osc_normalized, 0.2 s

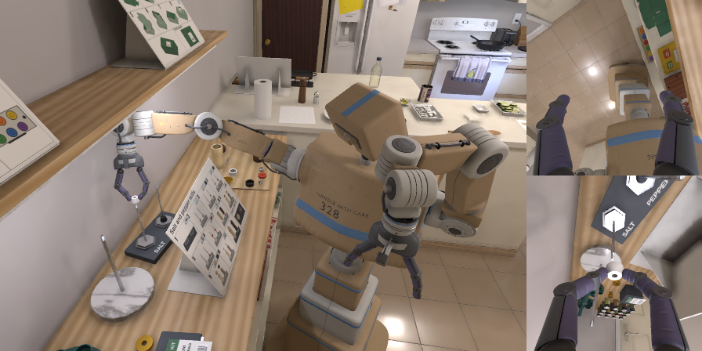R 422 -634 244, 26 26 -93, -70 71 0, 17, tips 0 -16 146, 0 17 146. L 378 157 341, 0 0 -100, 0 -100 0, 126, tips 0 75 146, 0 -74 147. Base. Camera 890 187 902, -69 -45 -56, -55 83 1

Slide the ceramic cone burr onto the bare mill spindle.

[0.002, -0.007, -0.018, 0.000, 0.000, 0.000, 0.97, 0.000, 0.000, 0.000, 0.000, 0.000, 0.000, 0.000, 0.000, 0.000, 0.000, 0.000, 0.000, -1.00, 0.000, 0.000, 0.000, 0.000, 0.000, 0.000, 0.000, 0.000, 0.000]
